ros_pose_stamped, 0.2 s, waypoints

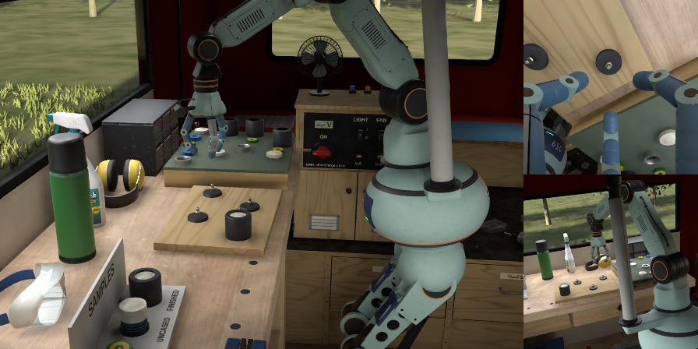R 479 194 145, 0 0 -100, 44 -90 0, 52, tips 0 -34 146, 29 17 146, -29 17 147. Base. Camera 184 1693 609, 10 -94 -33, -99 -11 0
pose: {position: {x: 0.4788, y: 0.1936, z: 0.1448}, orientation: {x: 0.974, y: 0.226, z: 0.000, w: 0.000}}
gripper: {position: 0.0520}
thumb: {thumb_x: 0.0000, thumb_y: -0.0341, thumb_z: 0.1463}
index: {index_x: 0.0294, index_y: 0.0172, index_z: 0.1465}
middle: {middle_x: -0.0292, middle_y: 0.0170, middle_z: 0.1468}
base: {forward: 0.0000, left: 0.0000, turn_left: 0.000}

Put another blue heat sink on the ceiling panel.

pose: {position: {x: 0.5000, y: 0.1454, z: 0.1438}, orientation: {x: 0.962, y: 0.273, z: -0.001, w: 0.005}}
gripper: {position: 0.0521}
thumb: {thumb_x: 0.0000, thumb_y: -0.0344, thumb_z: 0.1464}
index: {index_x: 0.0293, index_y: 0.0167, index_z: 0.1460}
middle: {middle_x: -0.0294, middle_y: 0.0173, middle_z: 0.1471}
base: {forward: -0.0001, left: 0.0002, turn_left: 0.000}
